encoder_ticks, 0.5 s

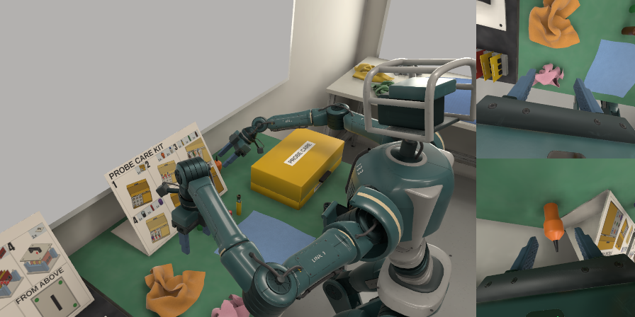R joints 86 22 -101 52 -60 35 -38, 706 -77 881, 47 57 -68, -78 62 -3, 66. L joints 128 80 -106 102 -79 109 -157, 380 441 1048, 1 1 -100, 0 -100 -1, 69. Torso joints 334. Base. Camera -109 931 1753, 49 -67 -56, -81 -59 0
3023,2297,904,2642,1369,2447,1621,66,3506,2956,844,3206,1144,3293,262,69,334,0,0,2048

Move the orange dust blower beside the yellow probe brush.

3014,2278,911,2612,1372,2457,1616,66,3506,2956,844,3205,1144,3293,261,69,334,0,0,2048
